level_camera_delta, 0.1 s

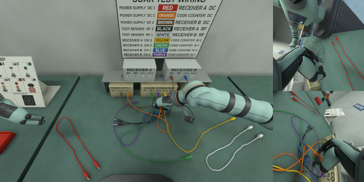R 119 442 289, 7 97 22, -96 1 29, 2, tips 14 29 90, 15 47 92, 5 38 53. L -352 353 183, 12 94 32, -94 0 34, 8, tips 15 -25 90, 14 -55 92, 5 -36 62. Base. Head 0 39. Camera 553, 0 73 68, 100 0 0

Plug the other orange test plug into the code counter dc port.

R462504533497485501498t503519488i504482486m500500500 L500500500500500500501t500500500i500500500m500499500 B500500500
